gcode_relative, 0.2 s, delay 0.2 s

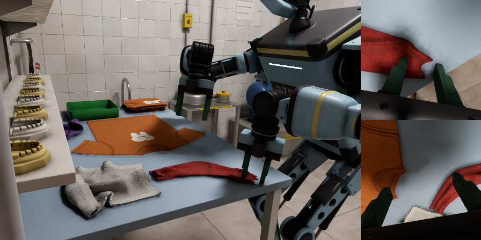R 504 -33 888, 19 16 -97, -66 75 0, 90. L 413 224 775, 8 -7 -99, -70 71 -10, 39. Base. Camera 828 797 1129, -31 -91 -28, -95 32 3

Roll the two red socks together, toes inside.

T2 G91 G1 X1.3 Y-1.5 Z-0.8 A0.2 B0.0 C0.0 S20.1
